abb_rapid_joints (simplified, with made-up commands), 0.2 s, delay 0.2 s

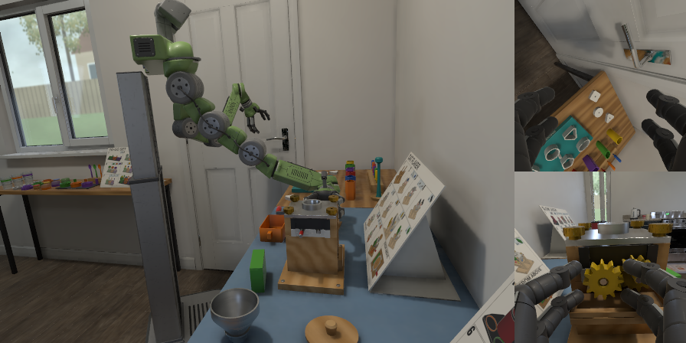R joints 21 34 6 28 53 120 -17, 428 -593 135, -48 -88 -1, -88 48 -1, 43, tips 18 -27 146, 18 32 147, -18 31 147, -18 -27 147. L joints 29 -5 59 93 124 144 -57, 512 430 328, 52 27 -81, 71 38 59, 98, tips 19 57 147, 18 -57 147, -18 -57 147, -18 57 147. Torso joints 748. Base. Camera 49 -1425 466, 21 95 -21, 97 -24 -8
T_ROB_R: MoveAbsJ [20.6,33.9,5.6,28.3,52.6,120.0,-17.5], v10, fine, tool0;
T_ROB_R: g_MoveTo 42.9;
T_ROB_R: Set_thumb [18.3,-26.6,146.4];
T_ROB_R: Set_index [18.4,32.3,147.0];
T_ROB_R: Set_middle [-18.4,31.0,146.8];
T_ROB_R: Set_ring [-18.4,-27.1,146.6];
T_ROB_L: MoveAbsJ [28.7,-4.7,58.8,92.6,123.8,143.8,-57.1], v10, fine, tool0;
T_ROB_L: g_MoveTo 97.7;
T_ROB_L: Set_thumb [18.8,57.0,146.6];
T_ROB_L: Set_index [18.4,-56.7,146.9];
T_ROB_L: Set_middle [-18.4,-56.6,147.0];
T_ROB_L: Set_ring [-18.4,56.7,146.7];
Set_torso [747.7];
Set_base [0.0,0.0,0.0];

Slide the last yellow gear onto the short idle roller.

T_ROB_R: MoveAbsJ [18.9,27.5,10.7,33.4,52.4,122.7,-22.9], v150, fine, tool0;
T_ROB_R: g_MoveTo 35.4;
T_ROB_R: Set_thumb [18.3,-21.8,146.4];
T_ROB_R: Set_index [18.4,29.3,146.8];
T_ROB_R: Set_middle [-18.4,24.3,146.9];
T_ROB_R: Set_ring [-18.4,-22.4,146.7];
T_ROB_L: g_MoveTo 98.0;
T_ROB_L: Set_thumb [18.8,57.1,146.5];
T_ROB_L: Set_index [18.4,-57.1,146.9];
T_ROB_L: Set_middle [-18.4,-56.9,147.0];
T_ROB_L: Set_ring [-18.4,57.0,146.7];
Set_base [0.0,-0.1,0.0];
